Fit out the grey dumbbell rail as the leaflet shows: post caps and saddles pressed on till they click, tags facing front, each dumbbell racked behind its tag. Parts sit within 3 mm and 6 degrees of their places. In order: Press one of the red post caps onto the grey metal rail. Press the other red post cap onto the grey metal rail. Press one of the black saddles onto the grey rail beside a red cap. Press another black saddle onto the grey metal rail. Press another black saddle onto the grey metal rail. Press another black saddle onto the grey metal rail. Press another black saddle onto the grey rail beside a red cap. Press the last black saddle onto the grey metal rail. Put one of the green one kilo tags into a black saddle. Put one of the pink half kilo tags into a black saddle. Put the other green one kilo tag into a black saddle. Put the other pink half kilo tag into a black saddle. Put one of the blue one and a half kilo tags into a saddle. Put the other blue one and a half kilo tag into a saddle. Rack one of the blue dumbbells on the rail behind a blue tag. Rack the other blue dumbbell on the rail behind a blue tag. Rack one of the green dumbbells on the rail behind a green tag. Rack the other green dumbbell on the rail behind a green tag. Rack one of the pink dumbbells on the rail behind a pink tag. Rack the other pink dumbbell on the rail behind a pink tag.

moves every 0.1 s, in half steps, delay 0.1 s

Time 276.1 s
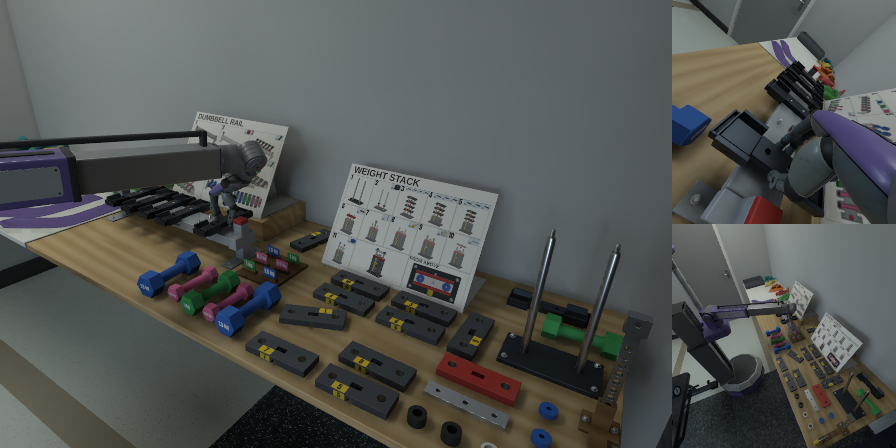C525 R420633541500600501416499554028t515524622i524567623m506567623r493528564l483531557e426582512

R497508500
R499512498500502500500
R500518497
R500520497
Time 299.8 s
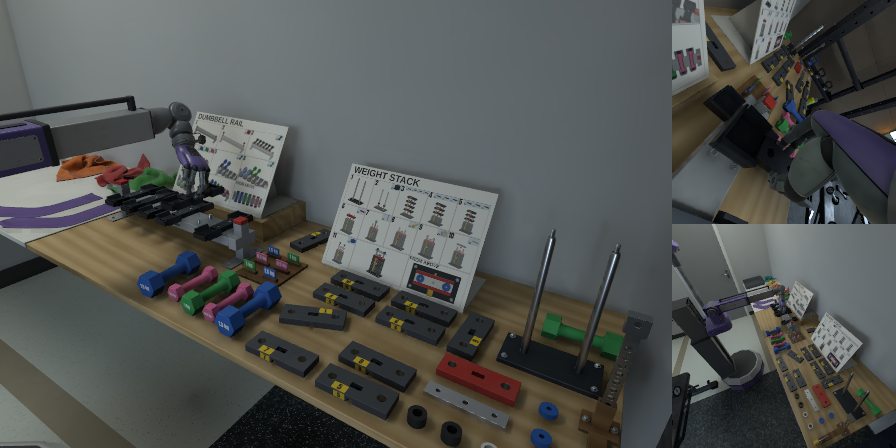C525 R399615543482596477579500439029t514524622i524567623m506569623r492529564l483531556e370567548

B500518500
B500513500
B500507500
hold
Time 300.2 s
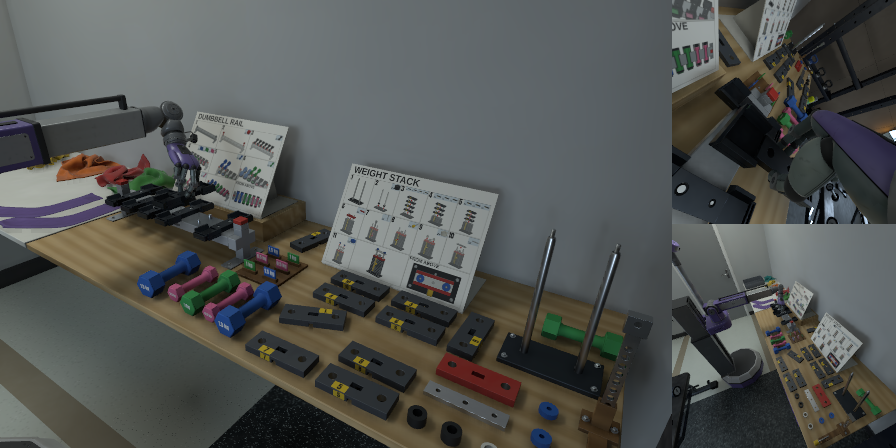C525 R392616546482596477579500439029t514524622i524567623m506569623r492529564l483531556e363567551

hold
R507506502
R512514508
R525532515
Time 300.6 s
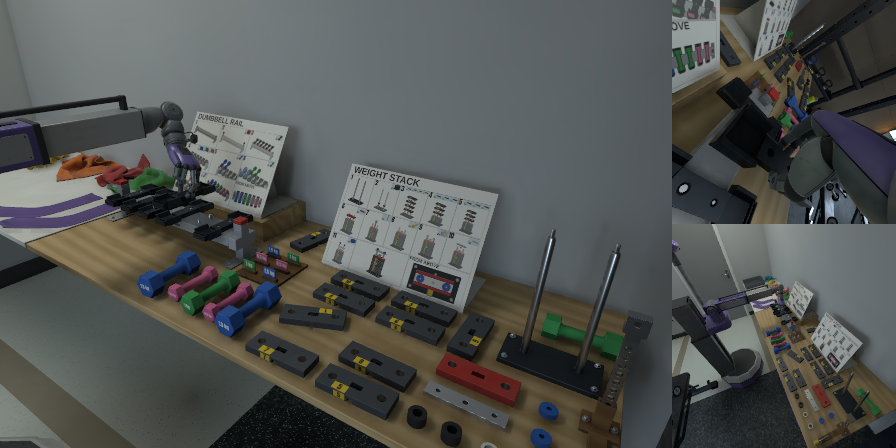C525 R393617547482596477579500439029t514524622i524567623m506569623r492529564l483531556e363567552

R535544521500502500500
R540554524
R536552522
R524538514
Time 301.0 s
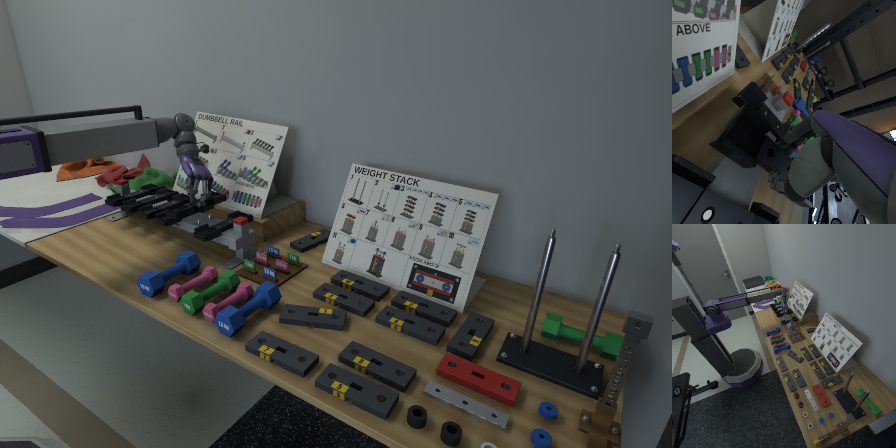C525 R400626551482595476578500438029t514524622i524567623m506569623r492529564l483531556e369575557

R512524506502500499500
R504508502
hold
hold
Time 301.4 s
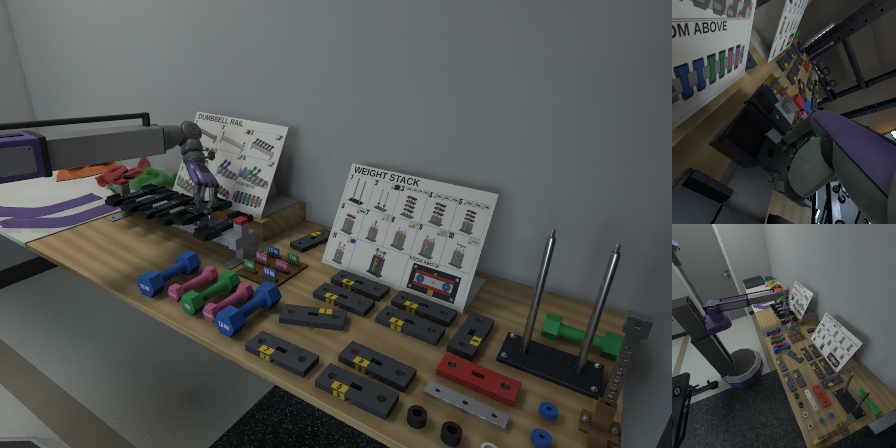C525 R403631553482596477578500438029t514524622i524567623m506569623r492529564l483531556e372580559

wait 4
R501502492500502500500
R501506489499502498500
R501508492
R499508496
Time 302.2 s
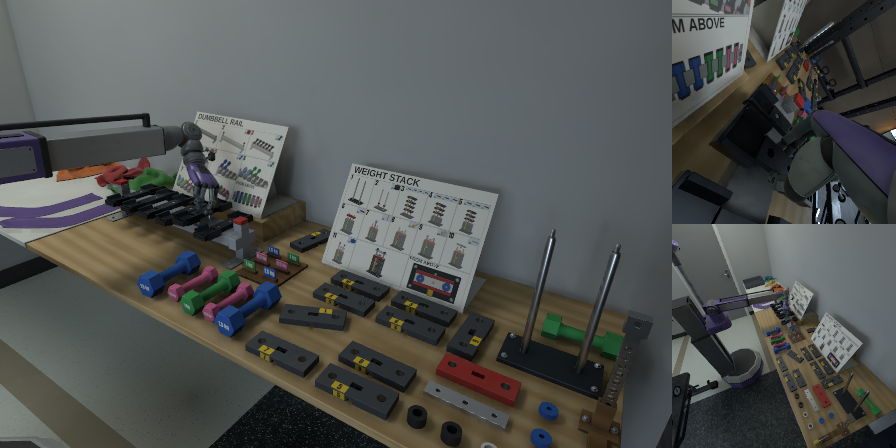C525 R403632552482596477578499437029t514524622i524567623m506569623r492529564l483531556e373581558

R500506497
R502506496
R500504497
R497504500
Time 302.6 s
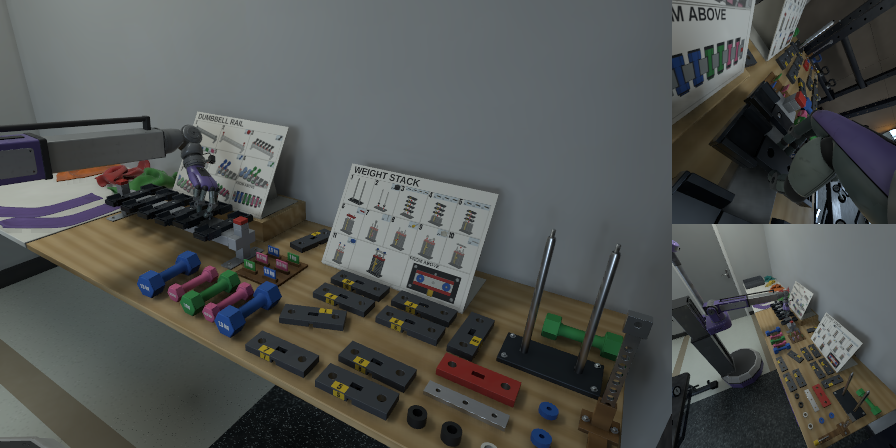C525 R403634552482596476578499437029t514524622i524567623m506569623r492529564l483531556e373583558

R497510500
R499514498
R500518497
R500520497
